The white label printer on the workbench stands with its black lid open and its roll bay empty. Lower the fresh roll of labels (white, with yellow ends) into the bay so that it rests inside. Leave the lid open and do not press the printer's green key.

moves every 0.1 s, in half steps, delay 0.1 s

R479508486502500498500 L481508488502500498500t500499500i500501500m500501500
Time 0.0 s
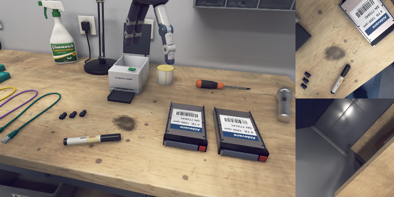C532 R562531259499600499446500584126t500425646i512574647m488574647e492490214 L500531354499600499554500416126t500575645i512426647m488426647e430489308

R476506484502500498500 L484514504507500493500t500488500i500512500m500512500
L489522527515500486500i500512500m500512500
L502534556524500480500t500489500i500511500m500511500
L514542579530502475500t500493499i500511499m500511499
L519546593535502472500t500494500i500511500m500511500
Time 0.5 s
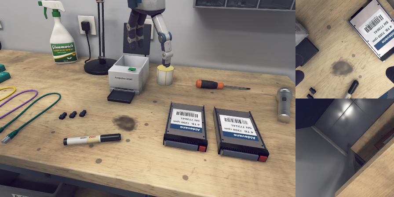C532 R561531259500600500446500584126t500425646i512574647m488574647e491488213 L502537363510599512554505416106t500562646i512439647m488439647e426485308

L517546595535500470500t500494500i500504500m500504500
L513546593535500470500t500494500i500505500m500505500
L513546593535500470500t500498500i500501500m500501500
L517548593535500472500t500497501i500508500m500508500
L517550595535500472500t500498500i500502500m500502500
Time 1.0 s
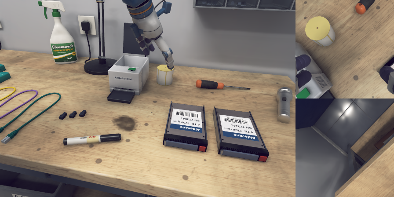C532 R561531259500600500446500584126t500425646i512574647m488574647e491488213 L509549390534585540556516419089t500555646i512448647m488448647e422485314

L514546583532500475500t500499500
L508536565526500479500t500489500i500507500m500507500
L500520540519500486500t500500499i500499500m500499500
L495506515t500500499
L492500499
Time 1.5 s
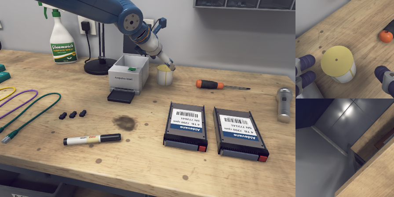C532 R561531259500600500446500584126t500425646i512574647m488574647e491488213 L514558408548567556559523422079t500549646i512453647m488453647e422493322

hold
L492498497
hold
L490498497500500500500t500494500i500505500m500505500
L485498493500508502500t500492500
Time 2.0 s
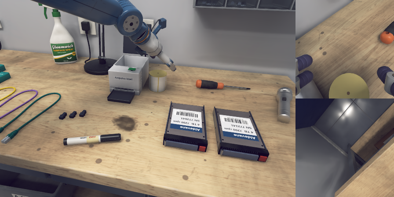C532 R561531259500600500446500584126t500425646i512574647m488574647e491488213 L514558408548567556559523422083t500551645i512451647m488451647e422494322

L479500492498516504500t500495500
L473500493497522506500t500493500i500506500m500506500
L471502493495528509500t500485499i500512499m500512499
L471504493495530509500t500501500i500503500m500503500
L475506492497532508500i500496500m500496500
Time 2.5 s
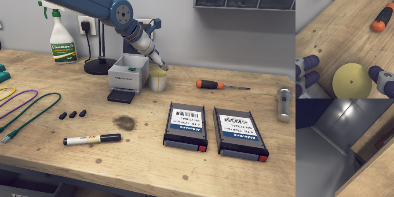C532 R561531259500600500446500584126t500425646i512574647m488574647e491488213 L510559407554571544542523412058t500537645i512462646m488462646e418492325

L479510492497532508500
L483516496495532509500t500504500
L490518497495532509500
L494524497495528509500
L497532492497520506500
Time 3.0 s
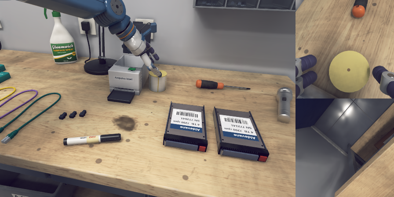C532 R561531259500600500446500584126t500425646i512574647m488574647e491488213 L508563406559577524513521403072t500545645i512456647m488456647e415497331

L499536492496512504500
L499534490
L497532488498500502500
L491522489
L487512487
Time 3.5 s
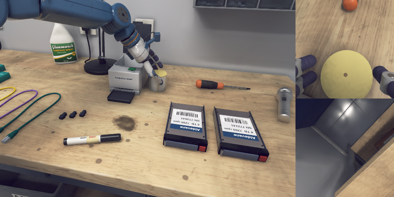C532 R561531259500600500446500584126t500425646i512574647m488574647e491488213 L511570406558579518504520402072t500545645i512456647m488456647e420508333

hold
hold
hold
hold
L484508485
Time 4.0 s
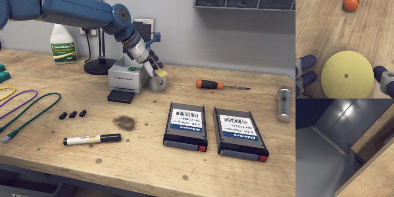C532 R561531259500600500446500584126t500425646i512574647m488574647e491488213 L511570407559579519505520402072t500545645i512456647m488456647e420508333

L482508484
hold
hold
hold
Lt500492500i500507500m500507500
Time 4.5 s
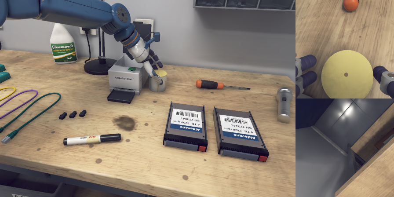C532 R561531259500600500446500584126t500425646i512574647m488574647e491488213 L510570406559579519505520402072t500545645i512456647m488456647e420507333

Lt500488500i500512500m500512500
Lt500492500i500512500m500512500
Lt500501500i500499500m500499500
Lt500496499i500499499m500503499
Lt500489498i500503499m500506499
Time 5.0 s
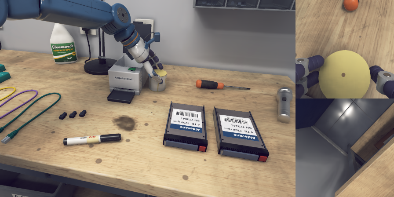C532 R561531259500600500446500584126t500425646i512574647m488574647e491488213 L510570406559579519505520402060t500540646i512464647m488461647e420507333

L486504485t500487498i500507499m500509499
L486482485498492502500t500486498i500509499m500513499
L486458485500484504500t500487498m500516498
L486440483500474504500t500487498i500506500m500517498
L484438483501466506500
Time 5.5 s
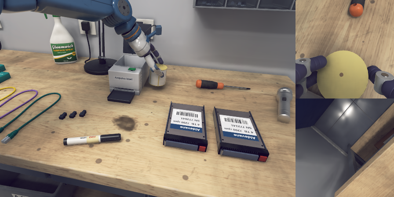C532 R561531259500600500446500584126t500425646i512574647m488574647e491488213 L511563407556579524512521403054t500536645i512469646m488461647e420504332

L484438485501462506500
L479444488501462506500
L466452497501462506500
L449462509501460506500
L437480516501460506500
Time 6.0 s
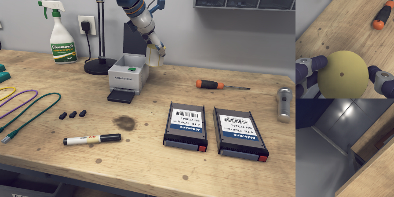C532 R561531259500600500446500584126t500425646i512574647m488574647e491488213 L507545408542580542543523413054t500536645i512470646m488461647e420495325

L430494521501460506500
L426504523501462506500
L428504525501464506500
L436504520500472504500
L447504513502482502500
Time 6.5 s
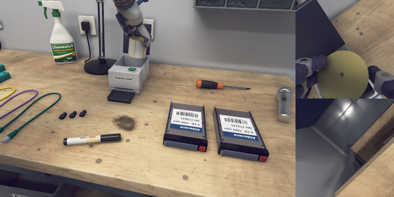C532 R561531259500600500446500584126t500425646i512574647m488574647e491488213 L492542417523581554568526432054t500536645i512470646m488461647e417492325

L464502504502490502500
L479502494500496502500
L489502491
hold
hold
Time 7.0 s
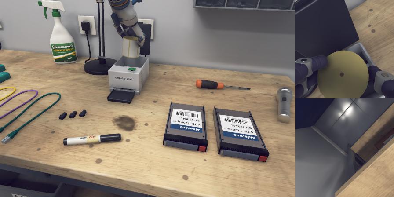C532 R561531259500600500446500584126t500425646i512574647m488574647e491488213 L488543419519581556572527436054t500536645i512470646m488461647e416492326

L483522496
L478546500
L480566500
L486574497
L489562495
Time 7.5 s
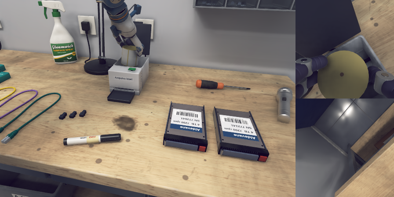C532 R561531259500600500446500584126t500425646i512574647m488574647e491488213 L486554420519581555572527436054t500536645i512470646m488461647e415493328

L491540495
L491528493
L489520493
L489510495
L489502495
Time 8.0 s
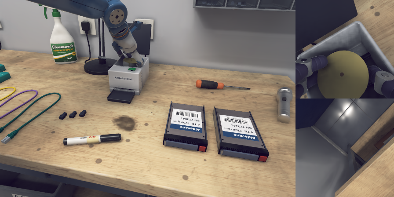C532 R561531259500600500446500584126t500425646i512574647m488574647e491488213 L486564420519581556572527436054t500536645i512470646m488461647e416496329

hold
hold
Lt500489499i500504499m500512499
Lt500496500i500501500m500504500
Lt500501500i500499500m500499500
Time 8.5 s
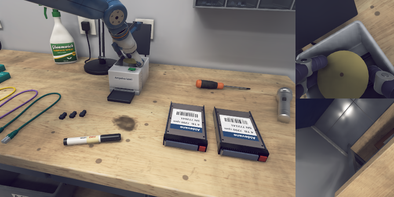C532 R561531259500600500446500584126t500425646i512574647m488574647e491488213 L486564420519581556572527436054t500536645i512470646m488461647e416496329

Lt500503500i500497500m500497500
Lt500505500i500494500m500495500
Lt500505500i500489500
Lt500503500i500491500m500497499
Li500495500m500497499
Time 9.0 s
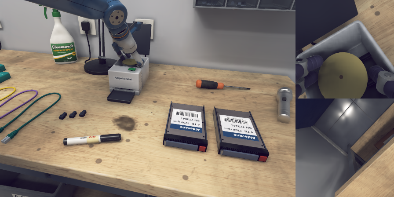C532 R561531259500600500446500584126t500425646i512574647m488574647e491488213 L486564420519581555572527436064t500541646i512462646m488457647e416496329

L489494495t500502500m500496499
L489474495
L493448493t500502500
L504426478t500501500m500499500
L516424458t500499500m500504500
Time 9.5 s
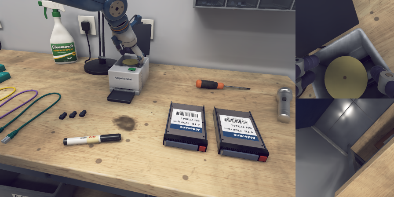C532 R561531259500600500446500584126t500425646i512574647m488574647e491488213 L487557420519581555572527436069t500543646i512460646m488454646e415494329

L534440440t500499500m500505500
L545460429
L540476436
L527482449500500498500
L509492471
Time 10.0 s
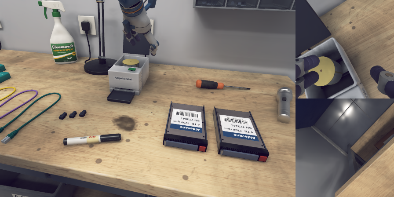C532 R561531259500600500446500584126t500425646i512574647m488574647e491488213 L498545406519581556572527436066t500542646i512460646m488458646e420489319

L497496488
hold
hold
hold
hold
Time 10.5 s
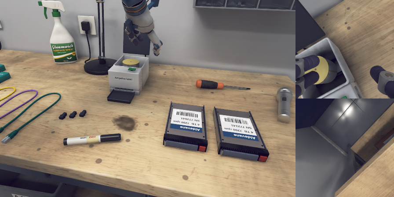C532 R561531259500600500446500584126t500425646i512574647m488574647e491488213 L499544404520581555572526436066t500542646i512460646m488459646e421488318

hold
hold
hold
hold
hold
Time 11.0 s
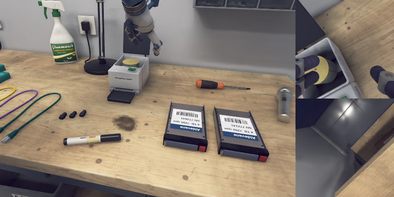C532 R561531259500600500446500584126t500425646i512574647m488574647e491488213 L499544404520581555572526436066t500542646i512460646m488459646e421488318

hold
hold
hold
hold
hold
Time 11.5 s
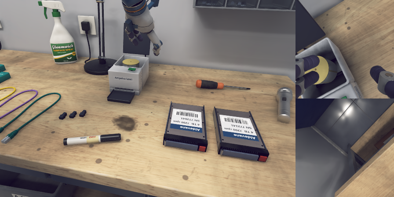C532 R561531259500600500446500584126t500425646i512574647m488574647e491488213 L499544404520581555572526436066t500542646i512460646m488459646e421488318

hold
hold
hold
hold
hold
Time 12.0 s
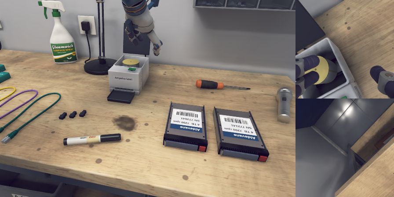C532 R561531259500600500446500584126t500425646i512574647m488574647e491488213 L499544404520581555572526436066t500542646i512460646m488459646e421488318

done
